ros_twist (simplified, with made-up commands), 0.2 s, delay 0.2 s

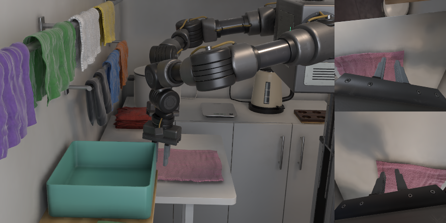R 543 -19 69, 5 7 -100, -95 -32 -7, 26. L 538 219 70, 5 -7 -100, 94 -32 7, 25. Base. Camera 497 1540 645, 2 -95 -30, -100 -2 1

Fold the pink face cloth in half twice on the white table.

right_twist: {linear: {x: 0.092, y: 0.018, z: 0.000}, angular: {x: -0.12, y: 0.14, z: -0.62}}
right_gripper: {position: 0.029}
left_twist: {linear: {x: 0.088, y: -0.020, z: 0.002}, angular: {x: 0.11, y: 0.13, z: 0.66}}
left_gripper: {position: 0.028}
cmd_vel: {linear: {x: 0.000, y: 0.000}, angular: {z: 0.00}}
